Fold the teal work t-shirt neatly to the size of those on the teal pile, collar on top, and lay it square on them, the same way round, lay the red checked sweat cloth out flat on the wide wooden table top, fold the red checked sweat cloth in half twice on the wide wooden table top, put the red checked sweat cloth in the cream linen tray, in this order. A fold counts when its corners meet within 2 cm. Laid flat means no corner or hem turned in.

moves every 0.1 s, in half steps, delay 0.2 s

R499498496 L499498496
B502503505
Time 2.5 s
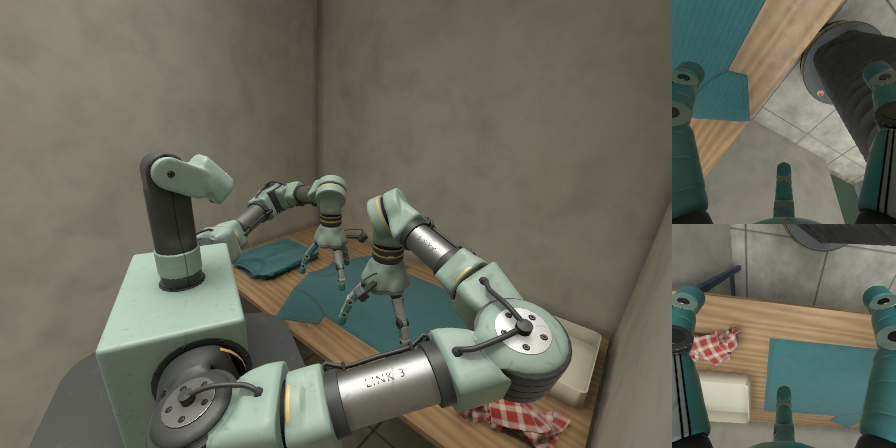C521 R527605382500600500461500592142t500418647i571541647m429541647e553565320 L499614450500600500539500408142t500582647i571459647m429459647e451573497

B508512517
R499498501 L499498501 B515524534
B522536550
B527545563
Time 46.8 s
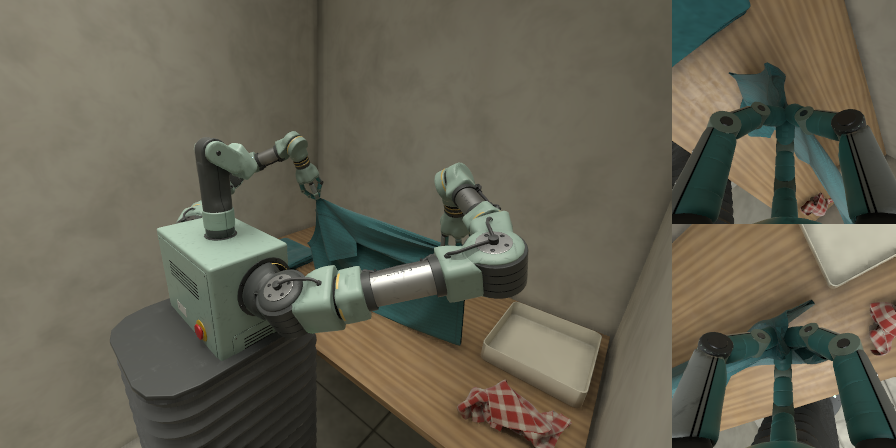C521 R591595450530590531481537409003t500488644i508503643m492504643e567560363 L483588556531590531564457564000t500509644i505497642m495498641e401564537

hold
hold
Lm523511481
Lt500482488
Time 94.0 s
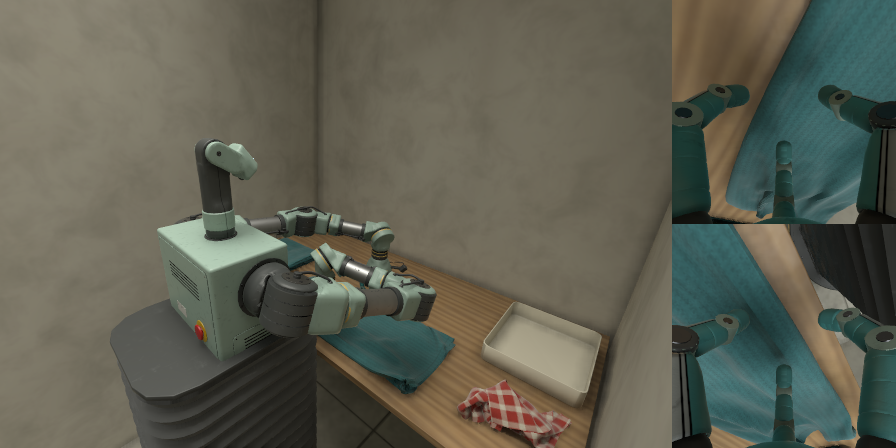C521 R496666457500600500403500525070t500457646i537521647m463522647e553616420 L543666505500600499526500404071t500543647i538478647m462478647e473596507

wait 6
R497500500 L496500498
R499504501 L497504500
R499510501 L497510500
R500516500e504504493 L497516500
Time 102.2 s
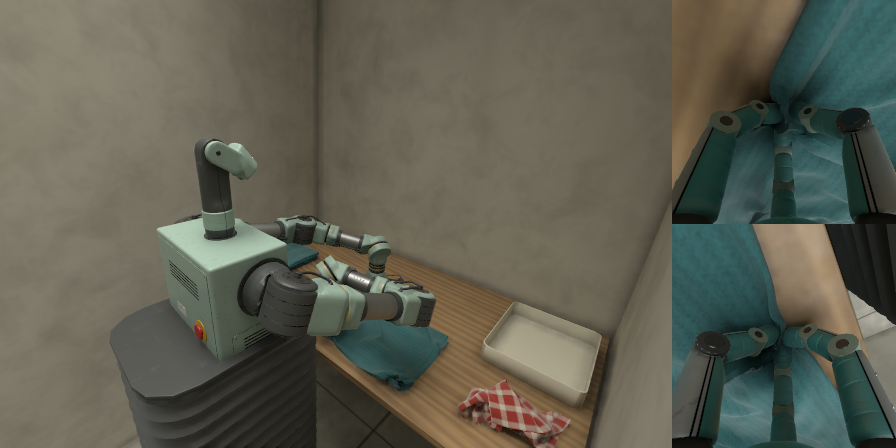C521 R499679461500600500403500525005t500486644i508503643m492503643e553620418 L542679503500600500526500403005t500513644i507496644m491494644e472604506

R497494500t500495501i506504501m494504501
R499494501t500494500i506503500m494504500
R500494500t500497500i503501500m497502500
R500494500t500495500i505503500m495503500
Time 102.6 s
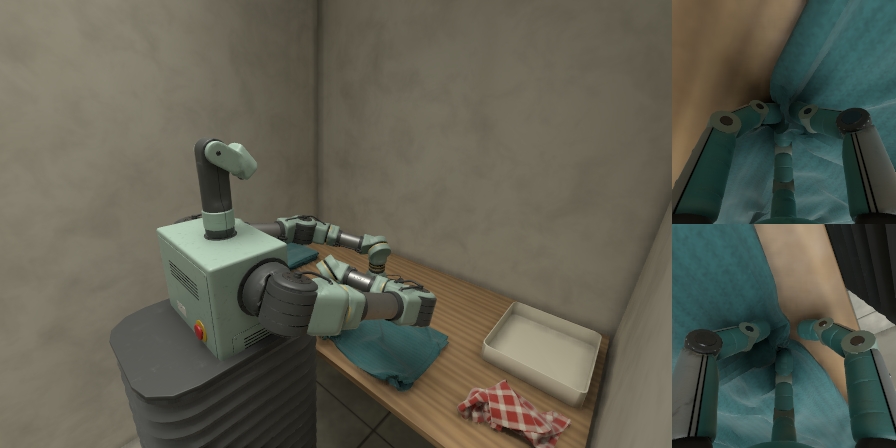C521 R499678461500600500403500525031t500476647i520512647m480512647e553619418 L542679503500600500526500403005t500513644i507496644m491494644e472604506

R500494500
R499494501t500495500i505503500m495503500
Rt500496500
R499498501
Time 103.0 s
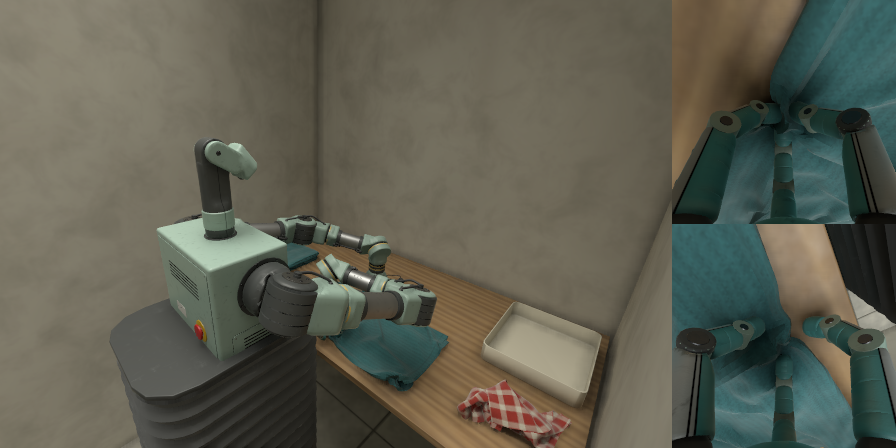C521 R499677461500600500403500525042t500471647i525515647m475515647e554619418 L542679503500600500526500403005t500513644i507496644m491494644e472604506

R501504501
R503506503
R503508503
R501508504
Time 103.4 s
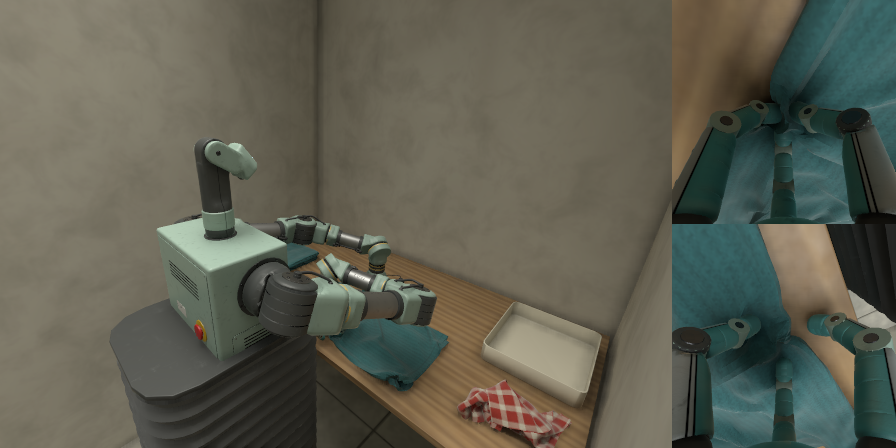C521 R500677462500600500403500525049t500467647i528516647m472516647e554619418 L542679503500600500526500403005t500513644i507496644m491494644e472604506

R501508504
R501508501
Rm498500500 L496504498
R500506500
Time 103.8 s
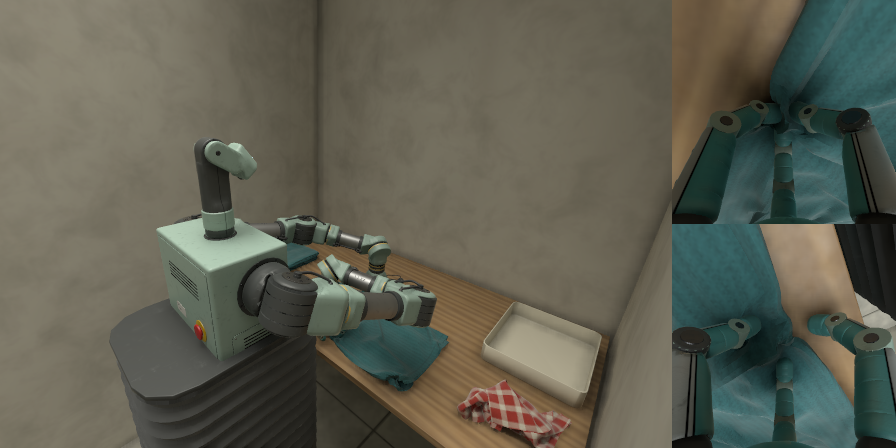C521 R500678462500600500403500525049t500468646i528516647m473517646e553619418 L541679503500600500526500404005t500513644i507496644m491494644e472604506

Rm497499501
Rt500498501m497499501
hold
Rt500501500i496498499m501498500
Rt500508498i488493496m510494497
Rt500514495i481489492m517490493
Rt500514496i483490493m516490494
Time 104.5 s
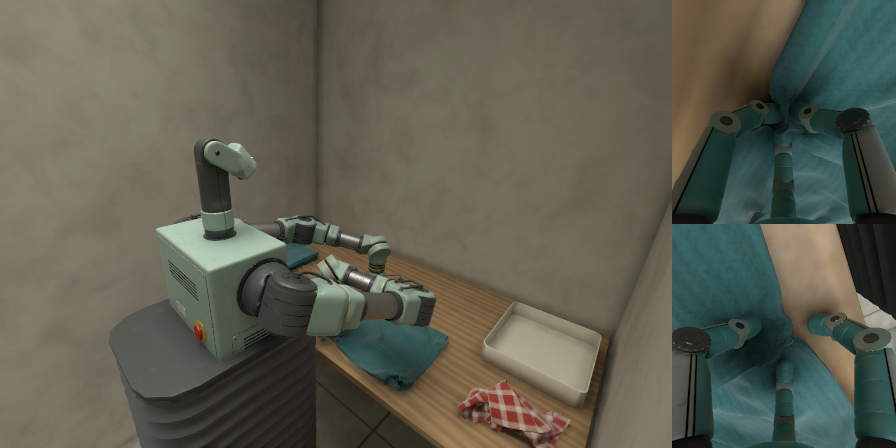C521 R500678463500600500403500525048t500468646i528516647m473516646e553619418 L541679503500600500526500404005t500513644i507496644m491494644e472604506

Rt500507499i493496498m507495498
Rt500501501i501501502m500500502
Rt500498502i504502503m497502503
Rt500497502i506503503m495503503
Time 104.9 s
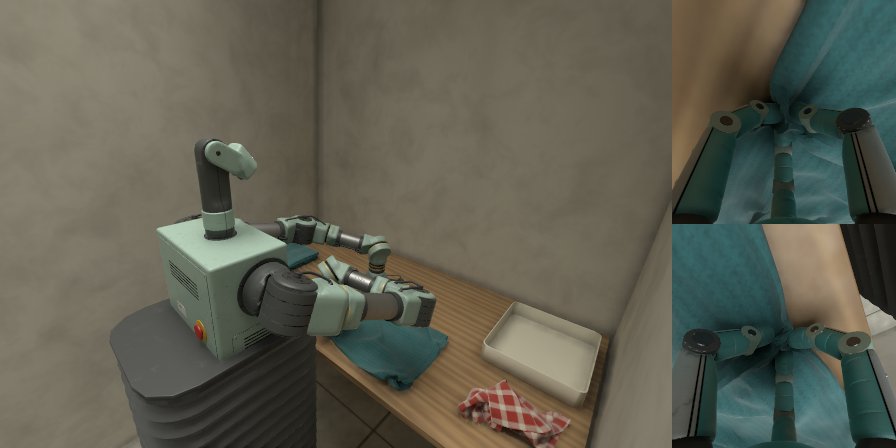C521 R501679463500600500403500525012t500482642i510506640m489507640e553620417 L542679503500600500526500404005t500513644i507496644m491494644e472604506

Rt500493503i509505504m492505504
Rt500491503i511506504m490506503
Rt500490503m491505503
Rt500491502m492505502
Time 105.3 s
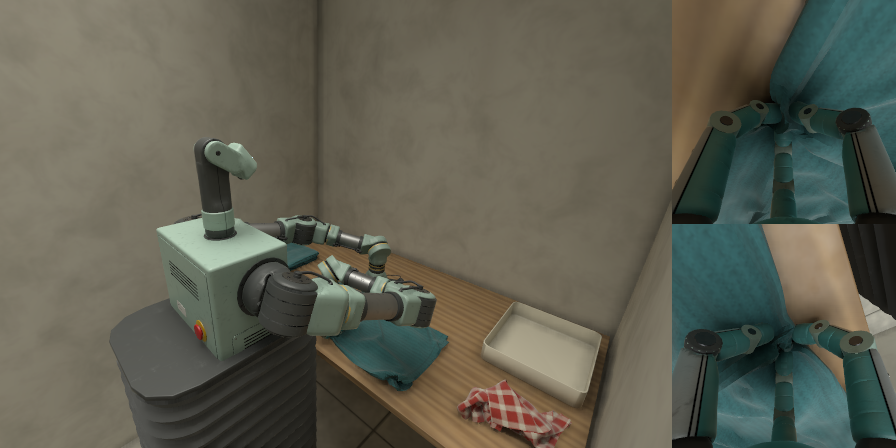C521 R500679463500600500403500525022t500480644i516509644m484510644e553620417 L541679503500600500526500403005t500513644i507496644m491494644e472604506

Rt500494502i500500501m495503502
Rt500500501i496498499m501499500
Rt500506499i490495496m508495498
Rt500511497i485492493m514492495
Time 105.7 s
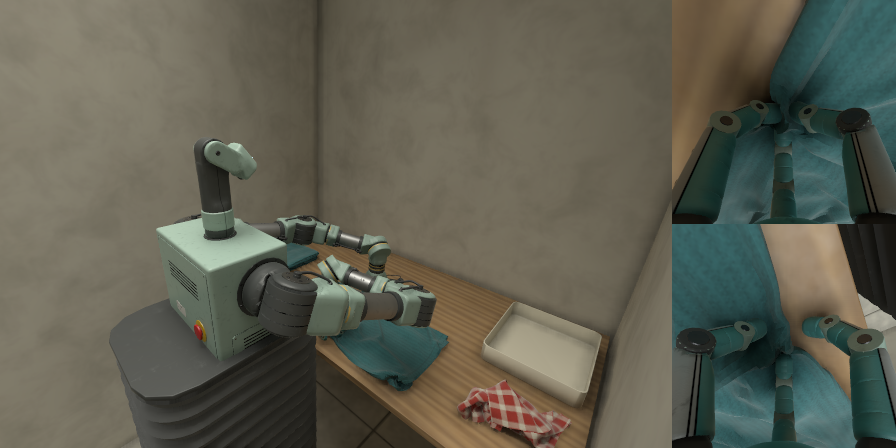C521 R500679463500600500403500525038t500473645i524514647m477513646e553619417 L541679503500600500526500404005t500513644i507496644m491494644e472604506

Rt500514495i484490492m517490492
Rt500512496i487492494m514492493
Rt500505499i495497499m505497498
Rt500500501i499500501m501500501
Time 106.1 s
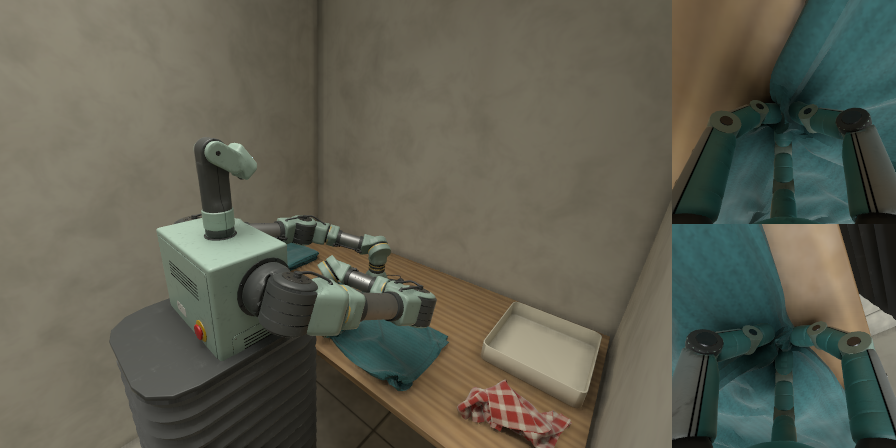C521 R501679463500600500403500525010t500484643i510506641m490506641e553620417 L542679503500600500526500403005t500513644i507496644m491494644e472604506

Rt500499502i501502502m500501502
Rt500500501i500501501m501500501
Ri499500501
Rt500502500i497498500m503498499
Rt500507498i492495496m508495496
Rt500509496i489493493m512493493
Rt500515492i482490488m518490488
Rt500517490i479489485m521488485
